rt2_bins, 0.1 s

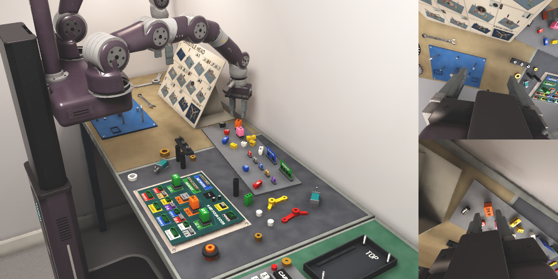R 590 -70 82, 0 1 -100, 62 -79 -1, 34. L 387 148 289, 0 0 -100, 0 -100 0, 94. Base. Camera -301 -1407 846, 43 76 -48, 86 -51 -3

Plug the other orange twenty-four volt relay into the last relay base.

0 128 128 120 128 128 128 163 128 128 128 128 128 128 0 128 128 128
